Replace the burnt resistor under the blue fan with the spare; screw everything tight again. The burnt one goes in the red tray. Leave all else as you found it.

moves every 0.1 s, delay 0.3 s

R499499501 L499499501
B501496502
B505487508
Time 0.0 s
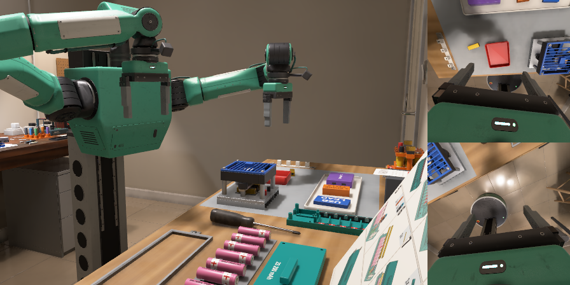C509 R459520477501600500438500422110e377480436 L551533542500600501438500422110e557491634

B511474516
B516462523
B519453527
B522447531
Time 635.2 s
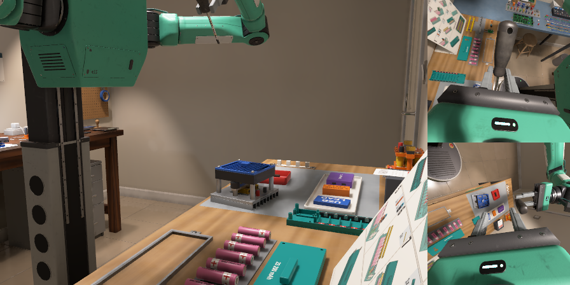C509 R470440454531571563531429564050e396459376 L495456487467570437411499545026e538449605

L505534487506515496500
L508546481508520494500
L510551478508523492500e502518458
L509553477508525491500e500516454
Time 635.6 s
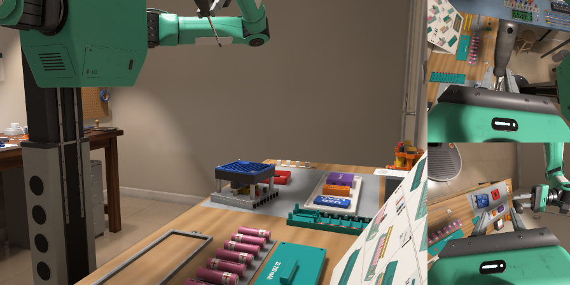C509 R470440455531571563531429564050e396459376 L496463484463574444416499554026e539453599

L509553479508525490500e498513453
L510554479507524489500e496512455
L512553478505524489500e493512454
L513554478504525489500e491510455
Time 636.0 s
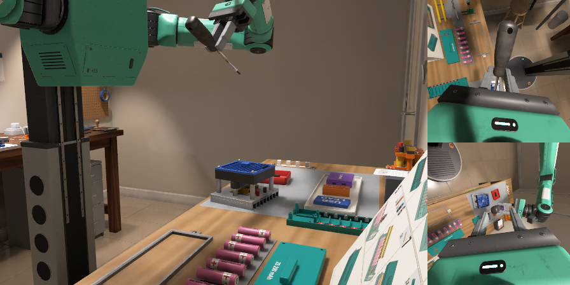C509 R471440454531571563531429564050e396459376 L500484475456583466438499578026e540459586

L514554478503525488500
L514552477502524487500
R499499502 L514552476501524487500
L515553476500525487500
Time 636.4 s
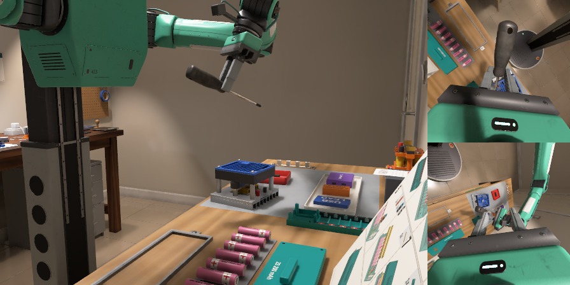C509 R470440454531571563531429564050e396459376 L505508465461592489471499596026e537464566

L515552475498525487500e481511463
L515552475497524487500
L515552476496523488500
L511555481496519490500
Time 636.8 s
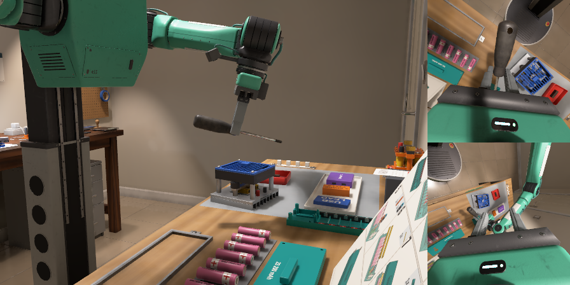C509 R470440454531571563531429564050e396459376 L512531454477597503509499600026e530470547

L508556487496513493500e479525480
L504555494e480526485
L502550499
L500538501499500499500
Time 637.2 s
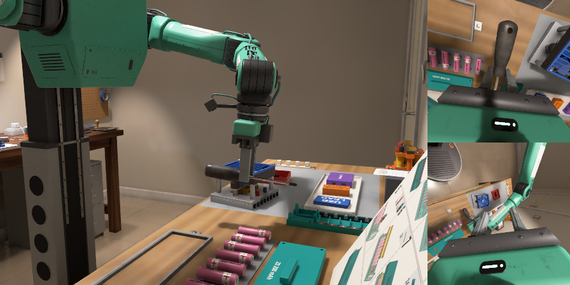C509 R470440454531571563531429564050e397459376 L517556444493600504539499592026e521478534

L499525501
L500515502
L500508501
L500503501
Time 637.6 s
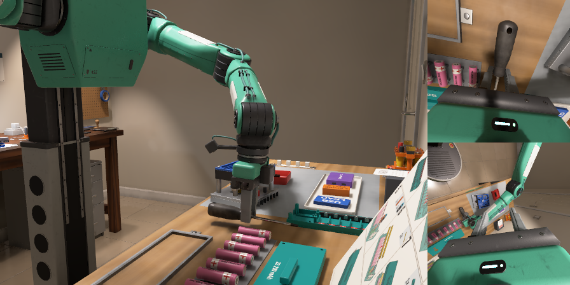C509 R470440454531571563531429564050e397459376 L518575442495600502542500591026e513488529

hold
hold
hold
L500503501500500500516
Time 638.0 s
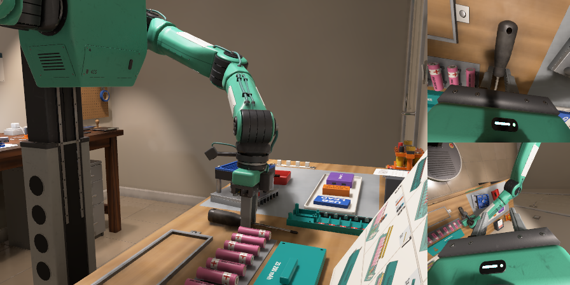C509 R470440455531571563531429564050e396459376 L518578443495600502542500591026e511490528

hold
hold
hold
hold
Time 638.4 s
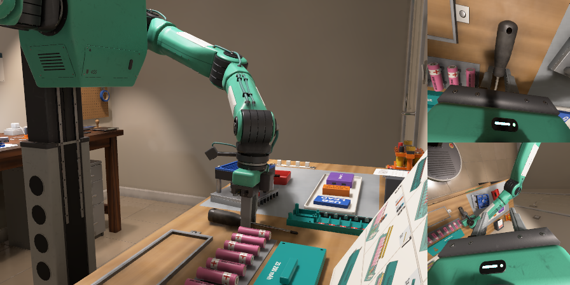C509 R470440454531571563531429564050e396459376 L518578443494600503542500591026e511490528

hold
hold
hold
L499497502
L499485502
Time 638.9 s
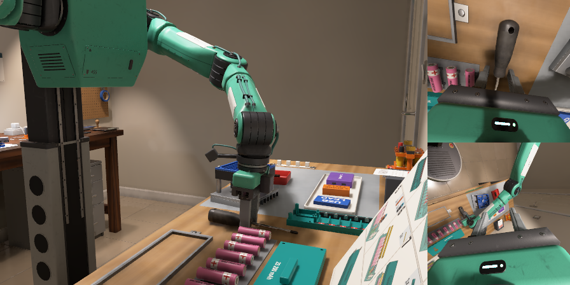C509 R471440454531571564531429564050e396459376 L518579442494600503542500591042e511491528

L500470502
L499454502e516476507
L495445504e519469509
L483448513
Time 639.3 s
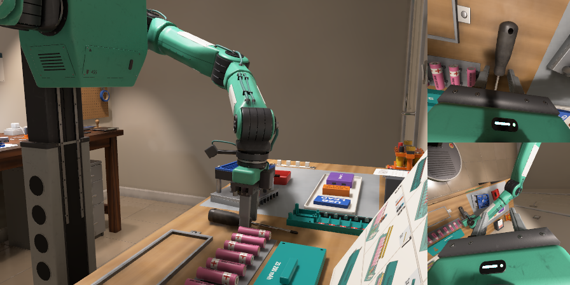C509 R470440454531571564531429564050e396459376 L518573442495600502542500591042e514488530

L470456524
L460467532
L457476535e515490523
L462484530e510492516
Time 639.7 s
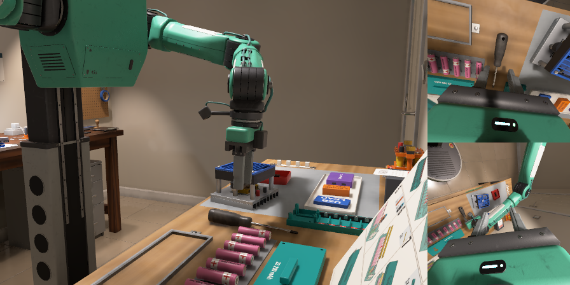C509 R470440454531571564531429564050e396459376 L513554446495600502542500591042e521478535

L471488523
L484494513
L494498505
hold
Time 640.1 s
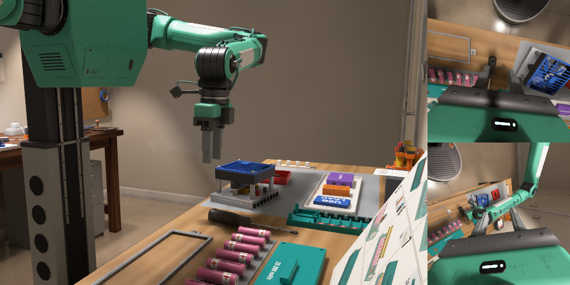C509 R470440454531571564531429564050e396459376 L495544460495600502542500591042e529472546

hold
hold
L499499501499500500500
hold
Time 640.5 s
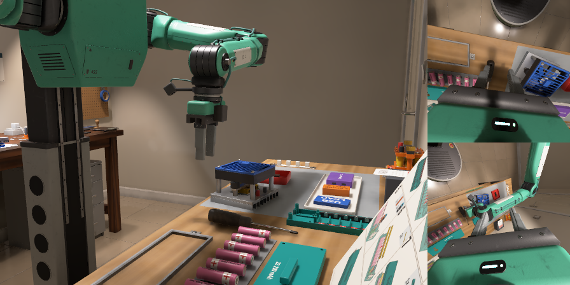C509 R470440454531571564531429564050e396459376 L494543461495600503542500591042e529472546

hold
hold
L500499502
hold
hold
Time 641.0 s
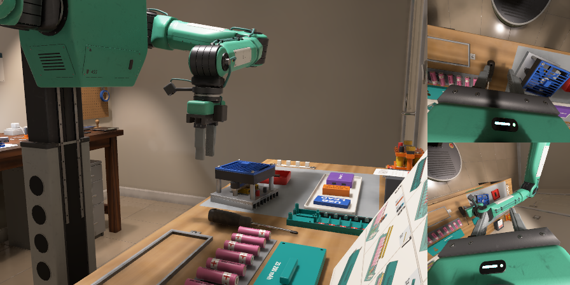C509 R470440454531571563531429564050e396459376 L494543461495600502542501591042e529473546

hold
hold
hold
hold
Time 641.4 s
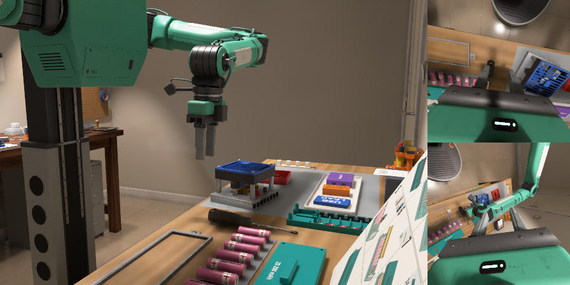C509 R470440454531571563531429564050e396459376 L494543461495600502542501591042e529473547

hold
hold
hold
hold
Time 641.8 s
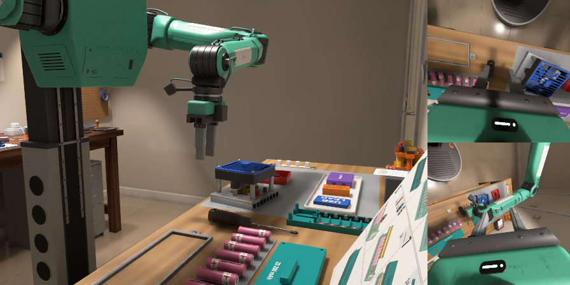C509 R470440454531571564531429564050e396459376 L494543461495600502542501591042e529473547

done
